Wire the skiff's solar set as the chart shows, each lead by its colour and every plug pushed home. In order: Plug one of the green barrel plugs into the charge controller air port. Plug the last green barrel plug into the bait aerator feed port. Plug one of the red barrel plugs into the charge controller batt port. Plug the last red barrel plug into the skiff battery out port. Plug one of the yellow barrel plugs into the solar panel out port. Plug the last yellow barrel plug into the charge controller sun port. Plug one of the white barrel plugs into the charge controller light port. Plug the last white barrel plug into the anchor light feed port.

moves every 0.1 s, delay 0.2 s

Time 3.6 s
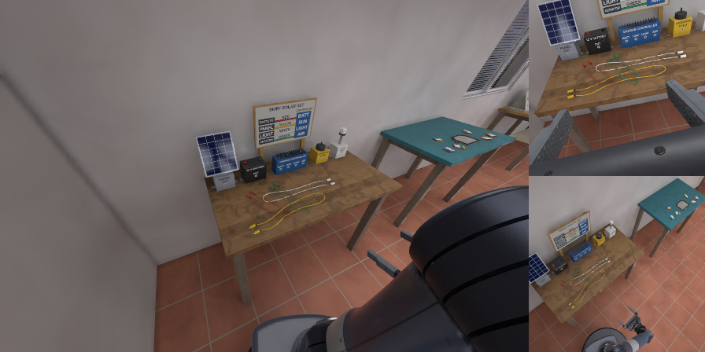C538 R582608315465536587591490540110e541528261

hold
B502498502
B507492506
B514484512
B520477517
B526470522
B533464528
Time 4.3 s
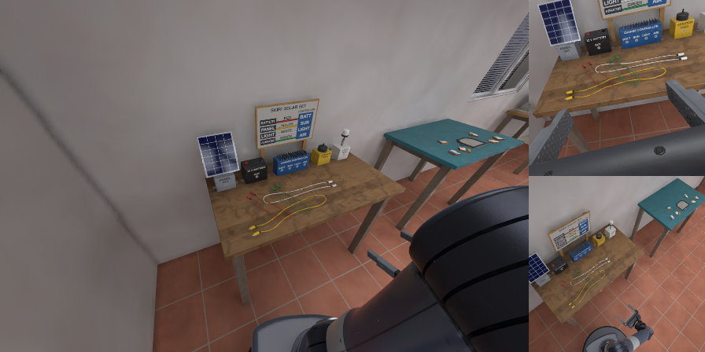C538 R582608315465536587591490540110e541528261

B538459532
B541456535
B544452538
B546450539
B545451538
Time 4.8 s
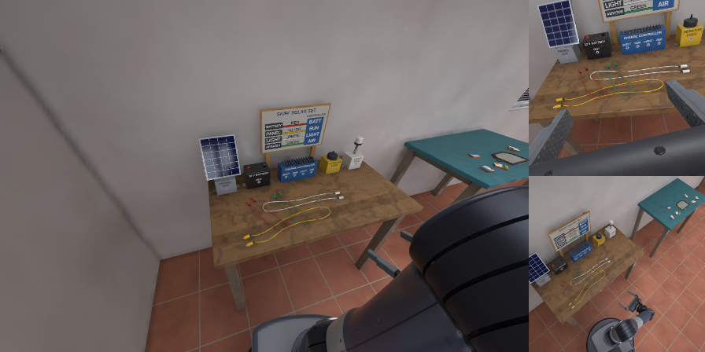C538 R582608315465536587591490540110e541528261

B545452538
B543454536
B540456534
B535461531
B531466527
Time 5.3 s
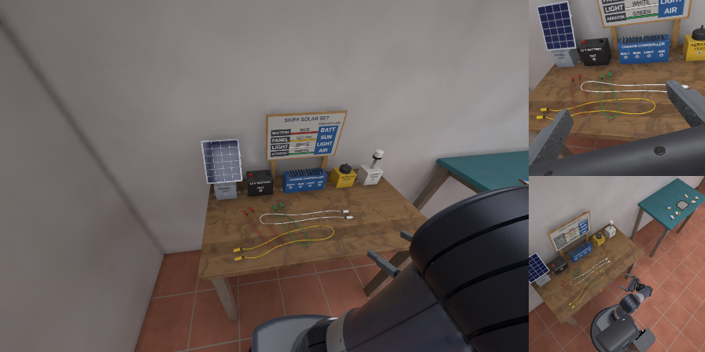C538 R582608315465536587591490540110e541528261

B525472522
B519479516
B512486511
B505494505
hold
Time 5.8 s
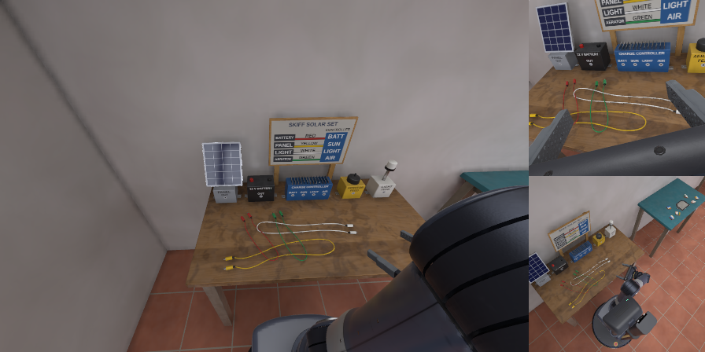C538 R581608315465536587591491540110e540528261

hold
hold
hold
R494507510499500500460
R486515521498500500460
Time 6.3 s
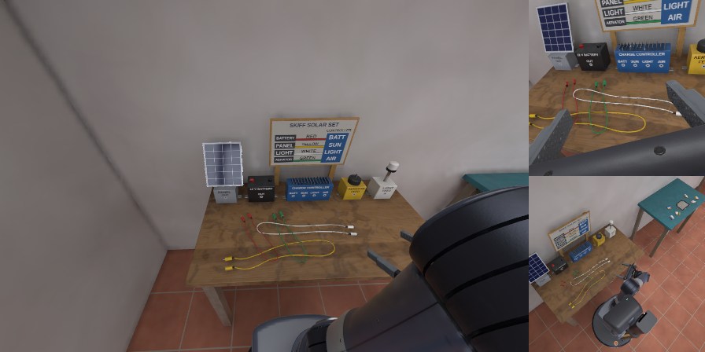C538 R582608315465536587591490540110e541528261

R480521530497500499460
R478525534496500499460
R476527536495500499460
R476527536495500499468
R476527536496500499500
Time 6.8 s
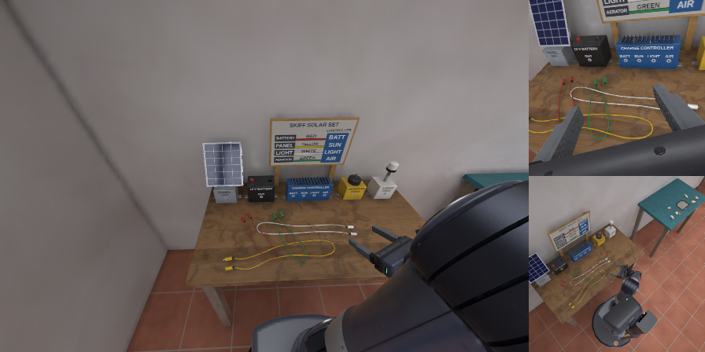C538 R571619331465542584591492541073e543528263

R477527536496501500500
R476527536495501500500
R475527537495500499500
R476527536495500499500
R477527536495500499500
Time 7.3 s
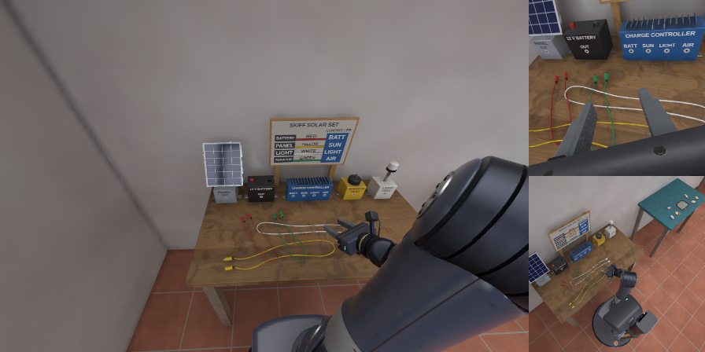C538 R558634351466549580591495542050e551530276

R477528537495500499500
R476528537495500499500
R477528536496500499500
R477528535496500499500
R478529535496500500500
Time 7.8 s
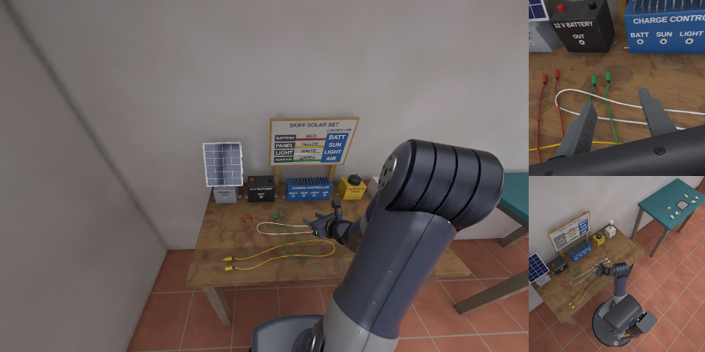C538 R545650371466557575590497543050e552538298

R478530535496501499500
R478532534496501499500
R479533532496500499500
R485533526496500499500
R490530518
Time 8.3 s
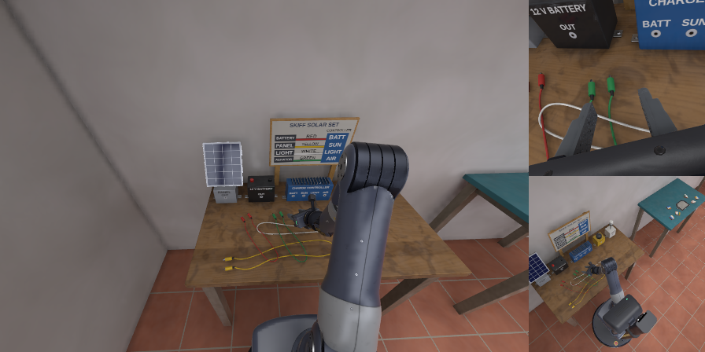C538 R532667389468564570590499543050e547550319

R495518509499501500500
hold
R501499499500500500500
hold
hold
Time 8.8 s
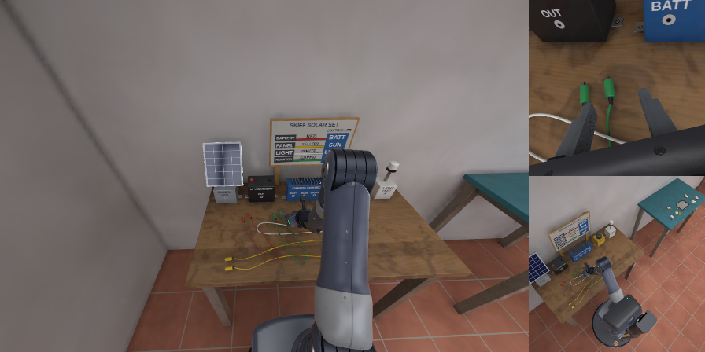C538 R530676394468566568591500542050e545557327

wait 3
R500499499
hold
hold
R493505507500501500480
R486511514500503500500
R484516517500504500500
R487518515500504500500
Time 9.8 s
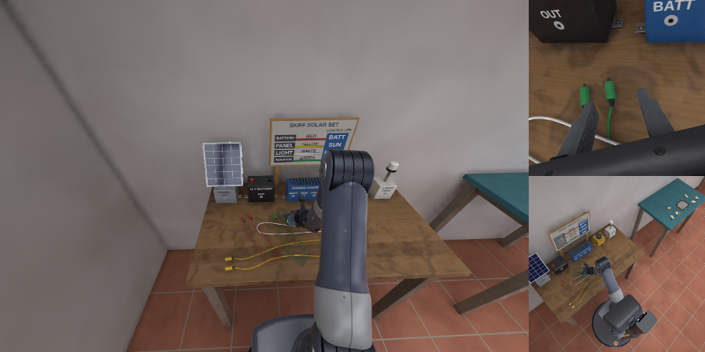C538 R526678398470566569591500540038e542559329

R491516511
R495512507
R499506503500500500500
hold
hold
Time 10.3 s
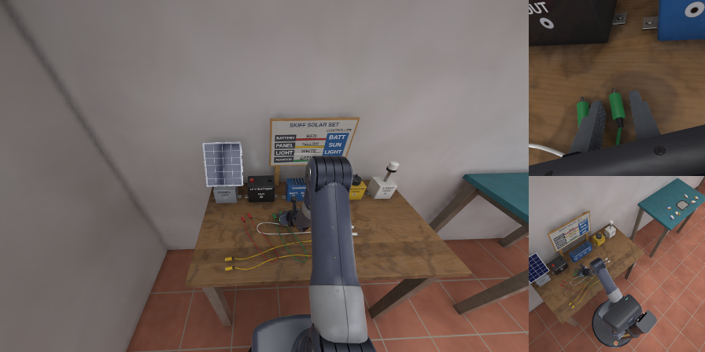C538 R522686403472566570593500537030e538567335

R500500499
hold
R500501499
R500502499
R500499499
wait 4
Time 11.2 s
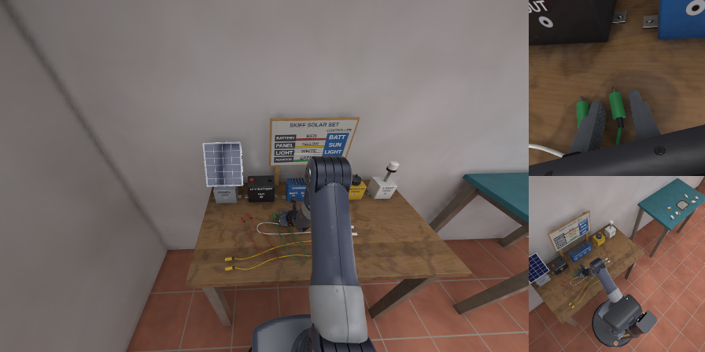C538 R522686403472566569593500537030e538566335

hold
R500499500500500500470
hold
hold
hold
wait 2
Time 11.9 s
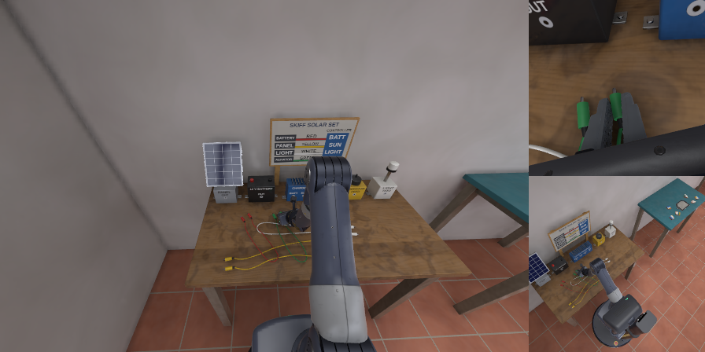C538 R522686403472566569593500537013e538566335

R501495499
R503483499500501500500
R508471500500503500500
R520465501500505500500
R533464502500506500500
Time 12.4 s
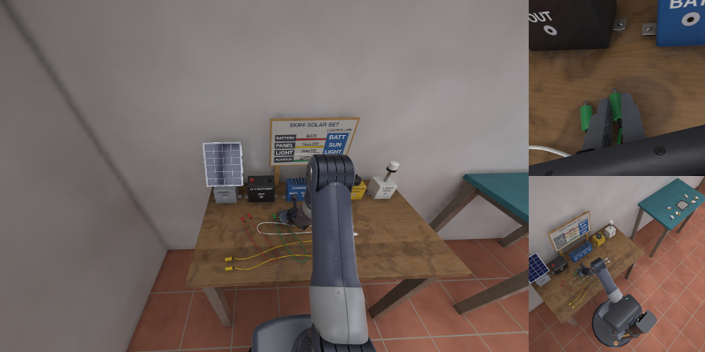C538 R523679403473566570594500535013e538561331

R544472503500507500500
R549483504500507500500
R553490505500507500500
R553494506500507500500
R553497506500506500500
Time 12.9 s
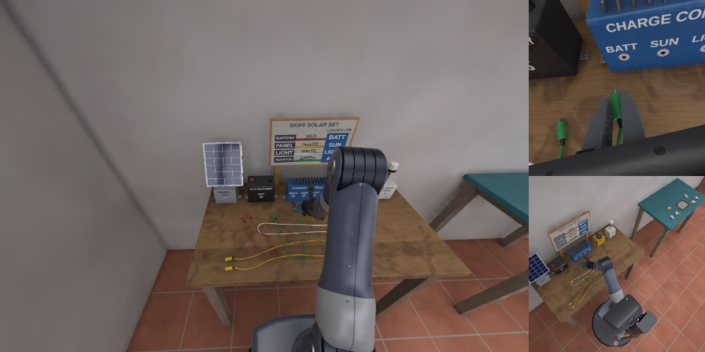C538 R547667406482566573597500524013e549553322

R553500507500506500500
R552503509500507500500
R551507512501507499500
R547512517501507499500
R539516521500507500500
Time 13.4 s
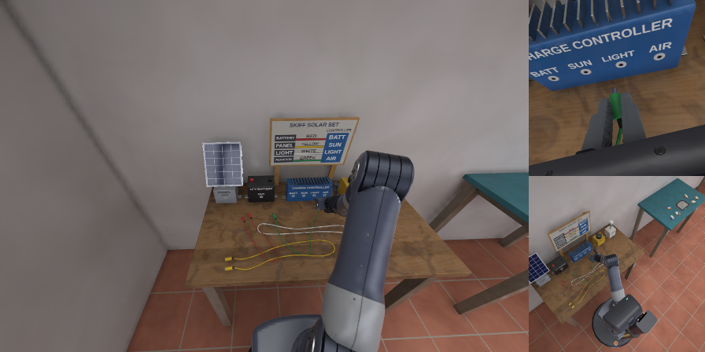C538 R575668411491566574599500512013e562558323

R523518521500505500500
R509516517500503500500
R502508510
hold
hold
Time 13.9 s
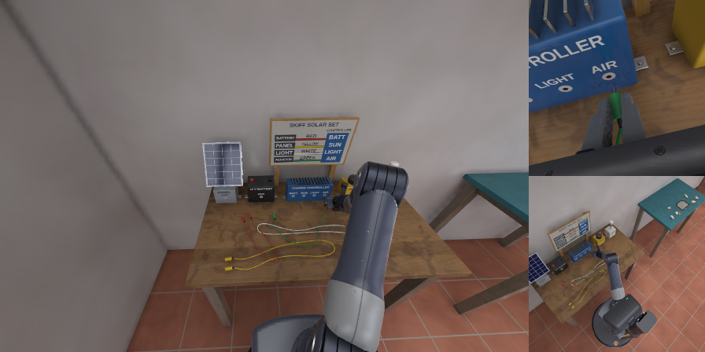C539 R587677420496567575600501504013e568569330

R499499499
hold
R498500501
R498499502
R498499503501501499500
R498499503
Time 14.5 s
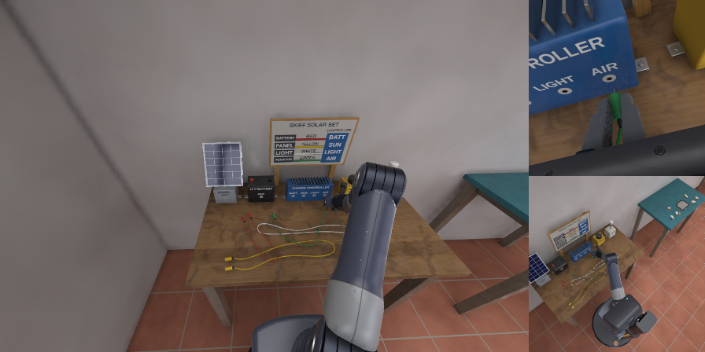C538 R586676421497566575600500504013e567569330

R497500503
R499500503
R500500503
R500499504
R499499505
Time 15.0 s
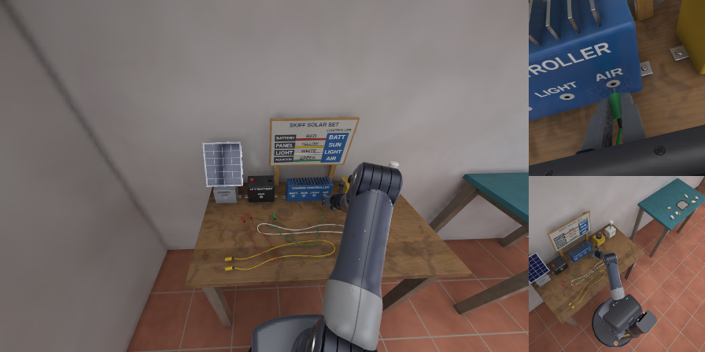C538 R585677423498566575600500503013e566570331

R500499505
R499499505
R499499506
R499499508
R500500509
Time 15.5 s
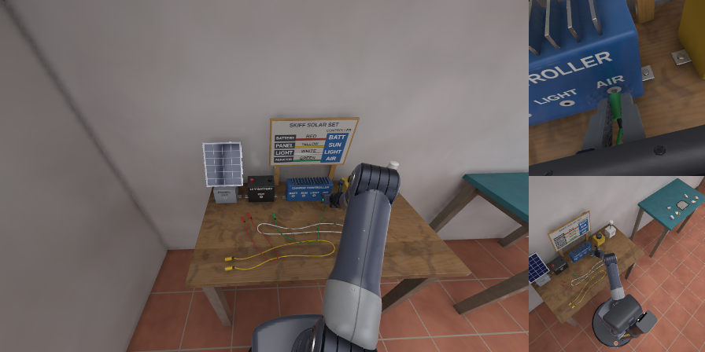C538 R585676425498566575600500503013e566571332

R500500511
R499500511
R500500500500500500500
hold
hold
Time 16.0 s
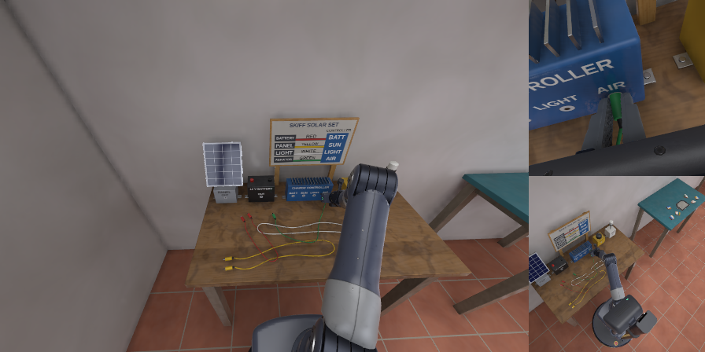C538 R585676427498567575600500503013e566572333

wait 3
R499499500501500500500
R500499498
hold
hold
R500499498500500500518
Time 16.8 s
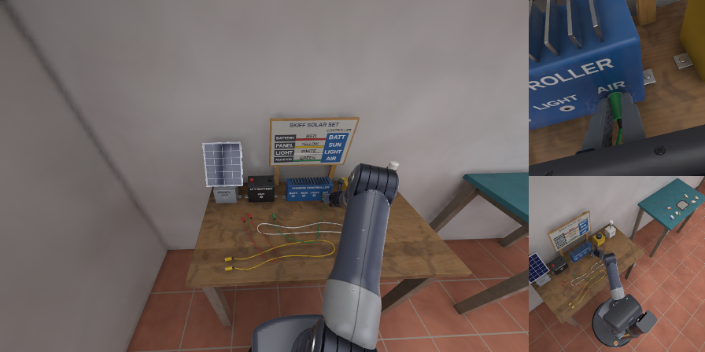C538 R585676426498566575600500503013e566572332

hold
hold
hold
R499497498
R496487492500499500500
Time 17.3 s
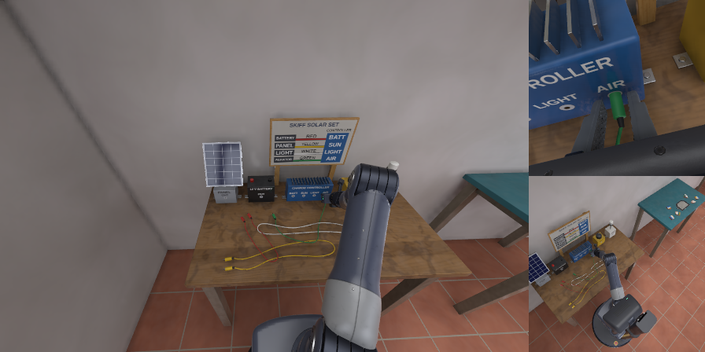C538 R585677426498566575600500503031e566572332

R491476485501498500500
R479473477501496500500
R466477471500494500500
R457485470499493500500
R453492471499493500500
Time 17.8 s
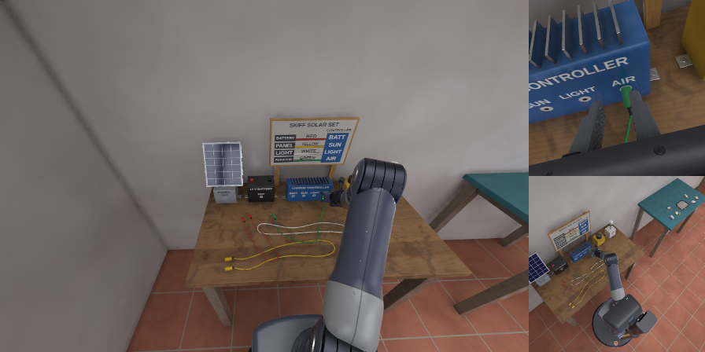C538 R579667419494565575600499508031e561560325

R451496472499494500500
R451498473500494500500
R451501474500494501500
R451503474500494501500
R450505474500493500500
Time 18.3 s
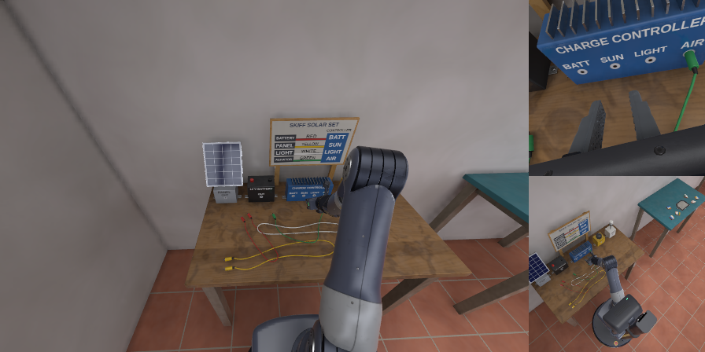C538 R553664404486566574598499519031e550551319

R451507476500493500500
R451510478499493501500
R453515481499493501500
R463523488500494500500
R476527495500496500500
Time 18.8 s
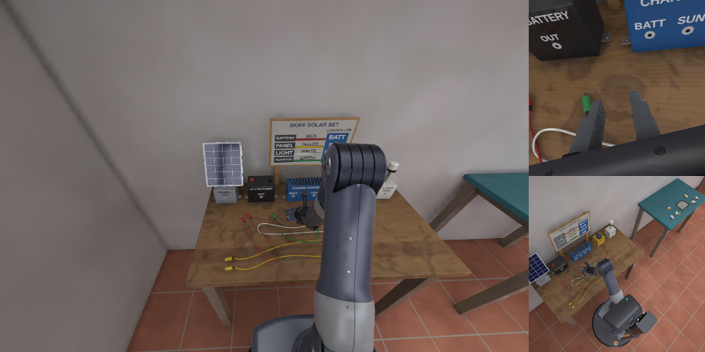C538 R526668391477567571595500531031e537550320

R489517499500498500500
hold
R500499499
hold
R500500501
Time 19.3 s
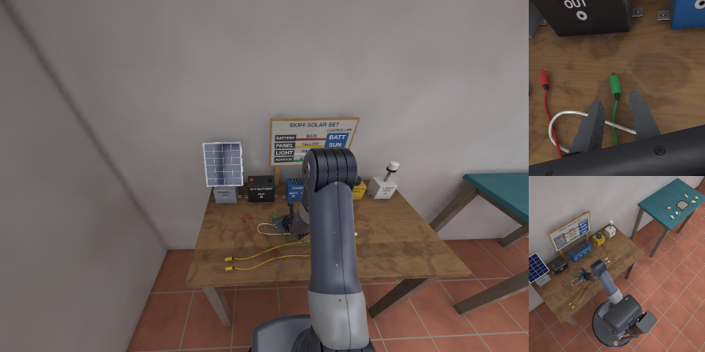C538 R517677389473567570593500536031e534555326

R496505509500501500500
R492510518501502501500
R491515520501503501500
R493517518500503500500
R495515512500502500500
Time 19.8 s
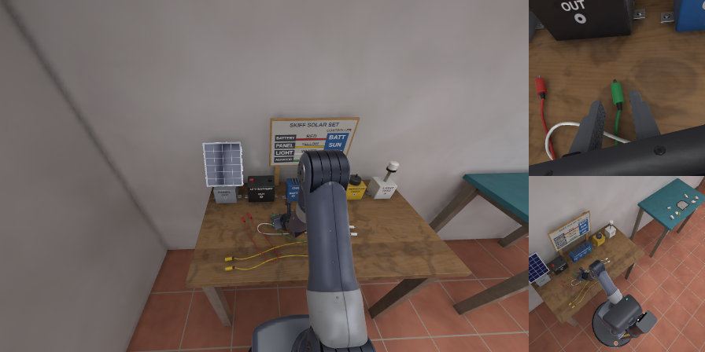C538 R514681395475566571594500533031e531561330

R497511507
R499506503
hold
hold
R500500500500500500469
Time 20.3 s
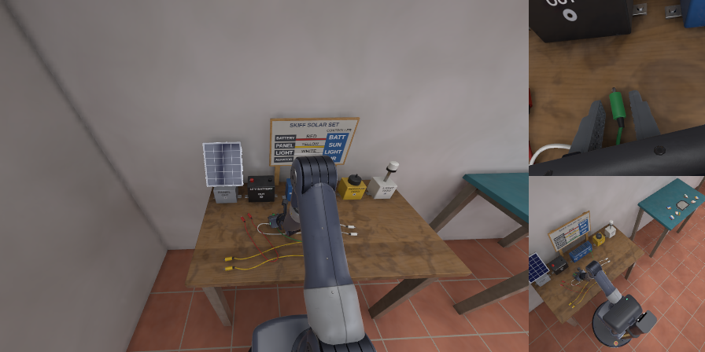C538 R512686399476566571595500532031e529566334

hold
hold
hold
hold
hold
R502493500
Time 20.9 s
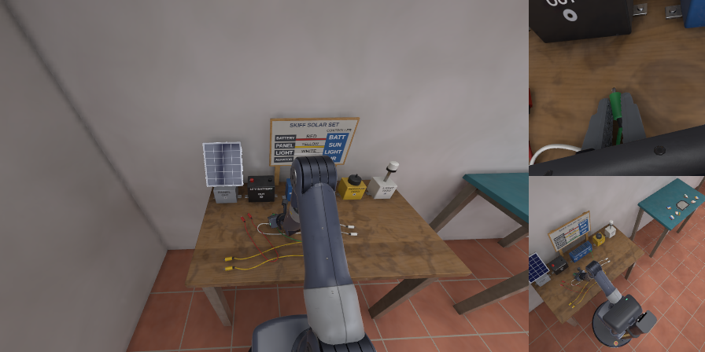C538 R512686399476566571595500532012e529566334

R505479500
R515468501500501500500
R530466502499503500500
R542471503500504500500
R548479504500504500500
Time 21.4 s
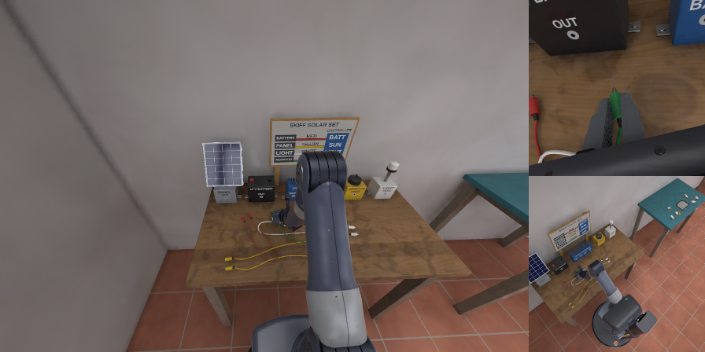C538 R519675400478566572596500530012e534557327

R552485505500504500500
R554489505500504500500
R555492504501504499500
R553495504501504499500
R553496505500504500500
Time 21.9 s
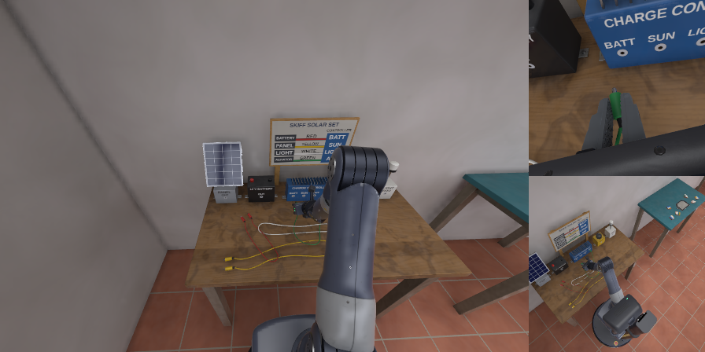C538 R547667403483566573597500523012e549553322

R554497505500503500500
R554498505500503500500
R553499506500504500500
R554499506500504500500
R553500506500503499500
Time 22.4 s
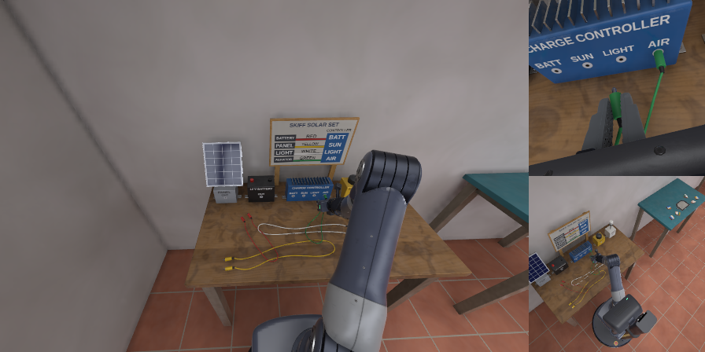C538 R576666406488566574599500516012e564556320

R553501507500503499500
R553502507500504500500
R554503508500504500500
R552505510500504500500
R550508513501504500500
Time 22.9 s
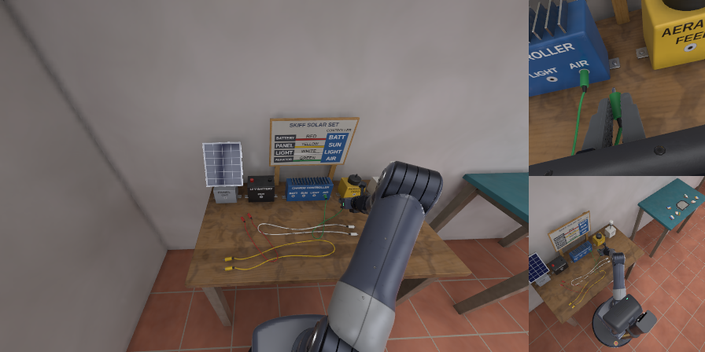C538 R606667411492566575599500510012e578565320

R548512517501504499500
R538515519500504499500
R521517520
R508513515
R501506507
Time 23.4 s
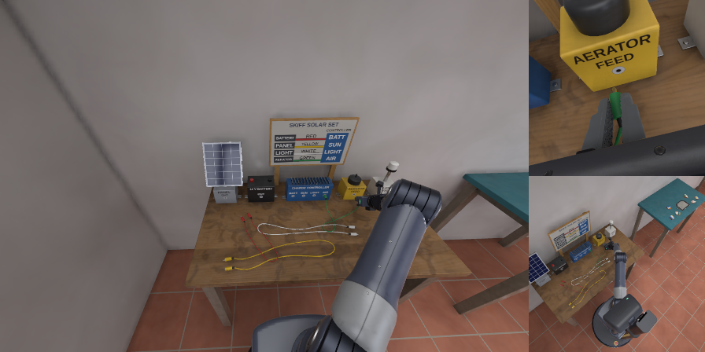C538 R628675420497566575600500504012e588582325

hold
hold
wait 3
R499498499
hold
hold
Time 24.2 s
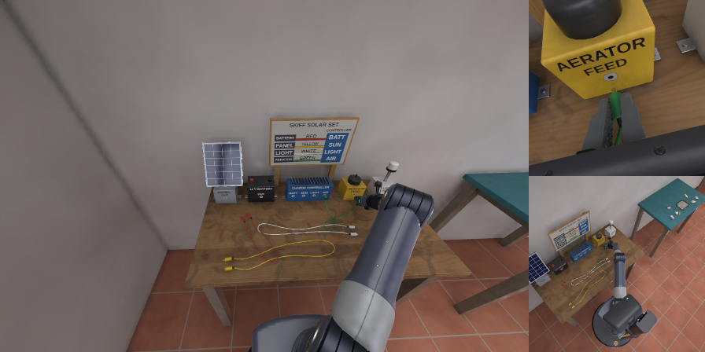C538 R628677422497566575600500504012e588584326

R499499499
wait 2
R499499501500501500500
R499498503
R499498504
R499499504501500501500
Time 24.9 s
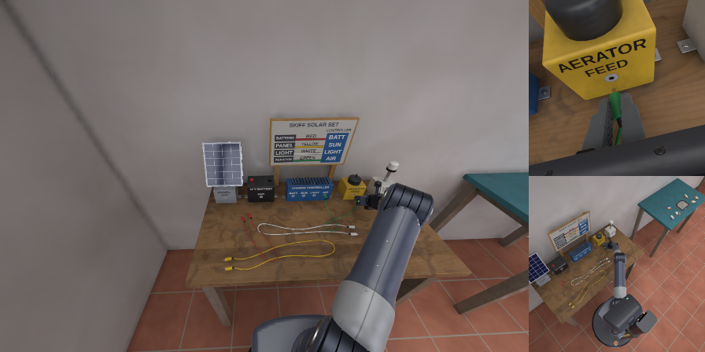C538 R628676423498566575600500503012e588584326

R499499504
R500499504
R500499504
R500499505
R499499505
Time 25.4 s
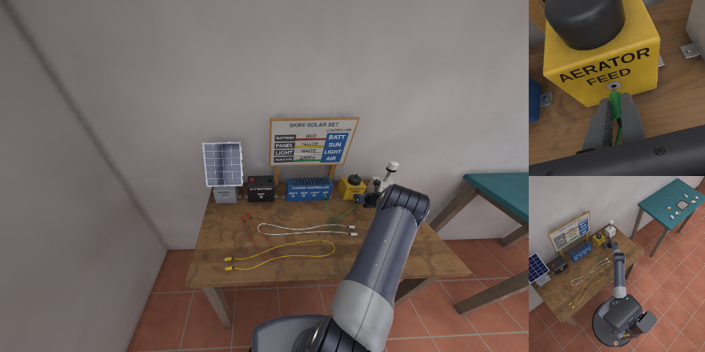C538 R628676425497566575600501503012e588586327

R499498506
R499498507
R499498508
R500498509
R500498511
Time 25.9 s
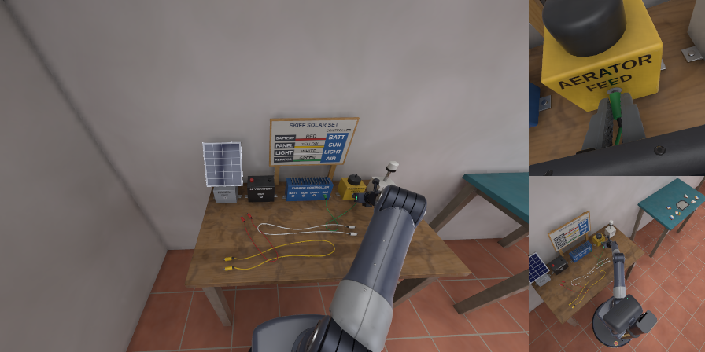C538 R627676427497566575600501503012e588587329

R499498511
R500499500500500500500
R500499500501500499500
hold
hold
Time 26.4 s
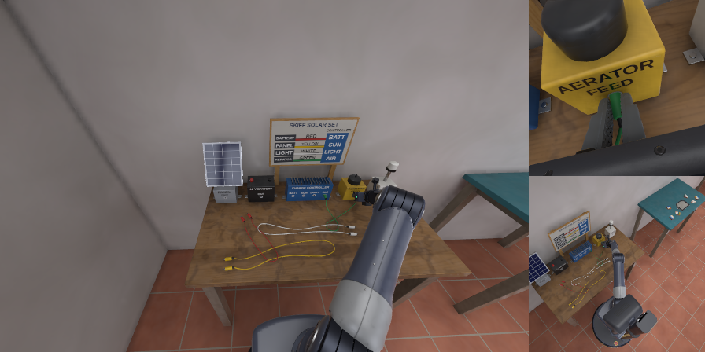C538 R628676428497566575600501503012e588588329

hold
hold
R499498500501501500500
R499498498
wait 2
R499498498500499500519
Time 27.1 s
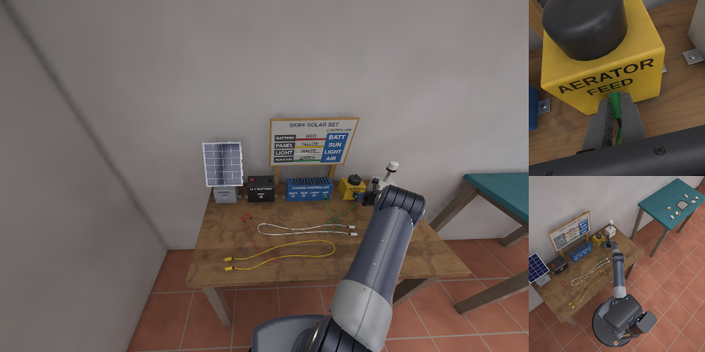C539 R627676428498566575600500502012e587587328

hold
hold
R500499499
R499497498
R495488493
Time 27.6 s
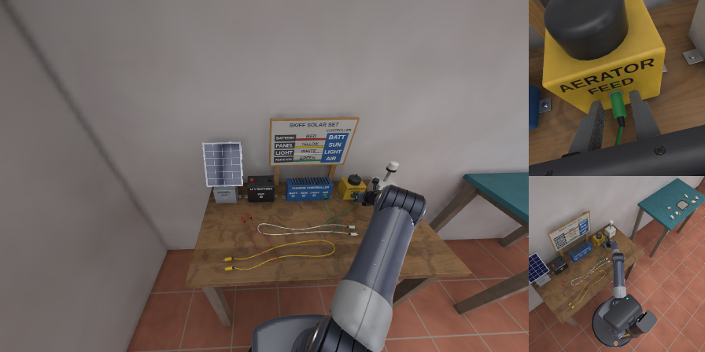C538 R627676428498566575600500503031e587587328

R488478487501499500500
R474476483500497500500
R460481481499495500500
R452486482499494500500
R449491483499495500500
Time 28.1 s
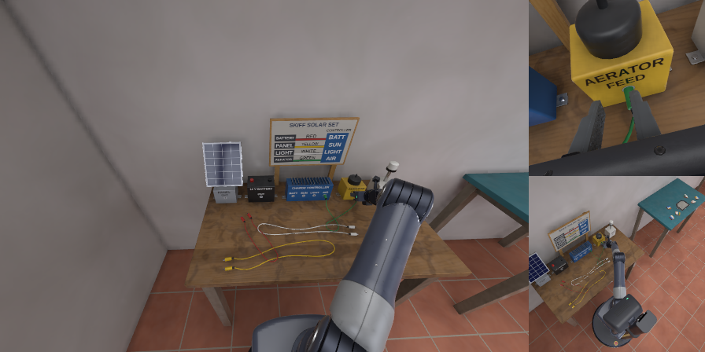C538 R619668422496566575600500506031e582573324

R448494484499495500500
R448495484500495500500
R449497485500495500500
R449498485499495501500
R448499486499495501500
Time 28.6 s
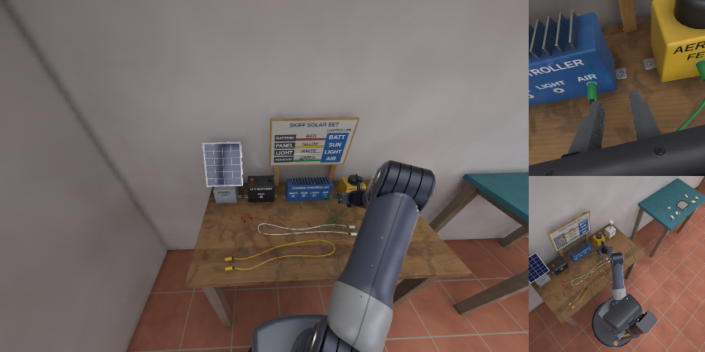C538 R592664413489566574599500515031e570560321

R448499486500495500500
R448499486500495500500
R448500486499495500500
R448501487499495500500
R449501487500495500500
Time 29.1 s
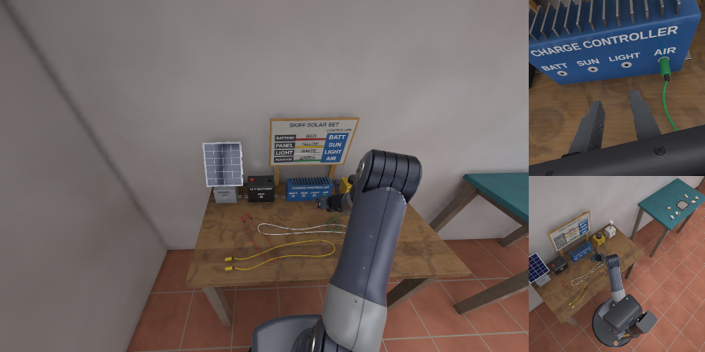C538 R564664406482567572597500524031e557553320

R449501487499495500500
R448501487499495500500
R448503487499495500500
R449503487500495500500
R449503488500495501500
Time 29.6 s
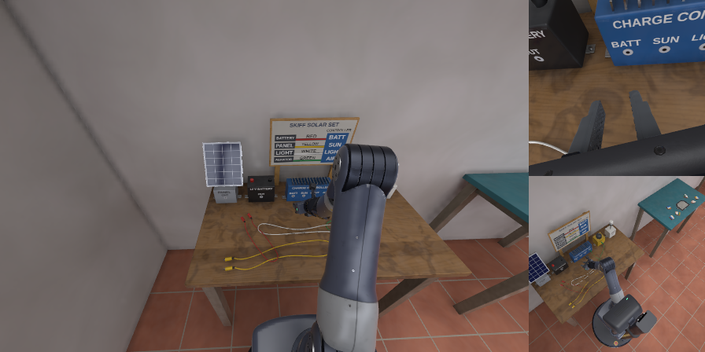C538 R535665399477568569595500532031e543549319

R450504488499495501500
R449506488499494500500
R449507488500494500500
R449509489500494500500
R451512491500494500500
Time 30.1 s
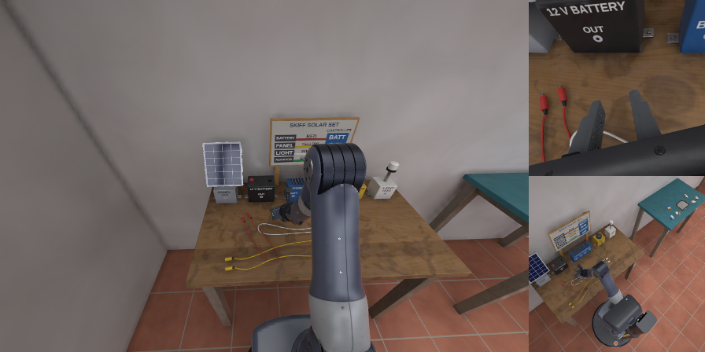C538 R507668393470569566591500541031e528550319

R460518495500496500500
R473522498500498500500
R487515500
hold
R500499499
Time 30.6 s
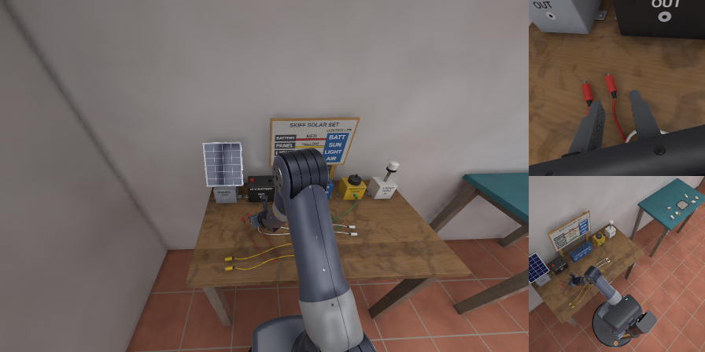C538 R486677390466570563588500548031e516557324

hold
hold
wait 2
R502499500
R503499500
hold
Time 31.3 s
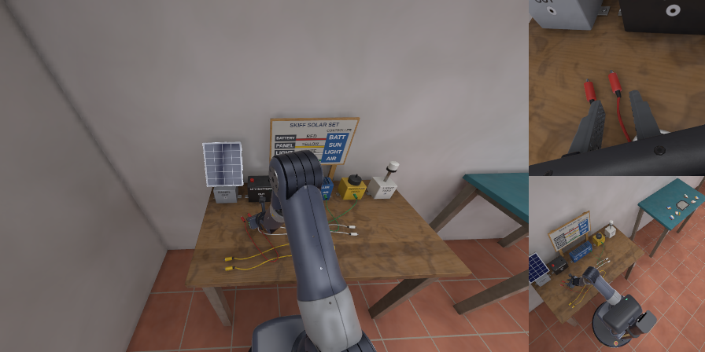C538 R486677390466569563588500548031e516557324

hold
hold
R494504508501497501500
R488509517503495502500
R487514520503494502500
